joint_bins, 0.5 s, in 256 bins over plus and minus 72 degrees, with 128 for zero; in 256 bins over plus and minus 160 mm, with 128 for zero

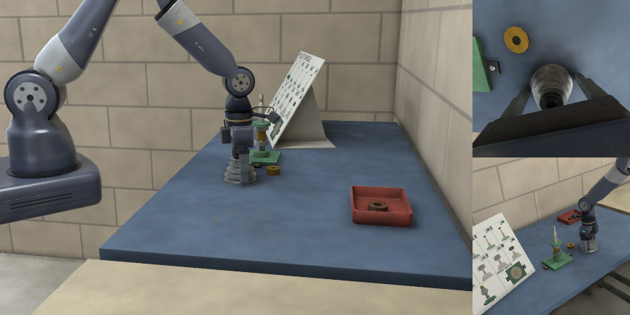R joints 24 46 90 0 44 -1, 477 -187 19, 1 -1 -100, -40 -92 0, 96. Torso joints 472. Base. Camera -176 -1168 382, 53 81 -27, 84 -55 -1

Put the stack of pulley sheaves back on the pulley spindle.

128 129 128 128 127 128 131 128 128 128 128
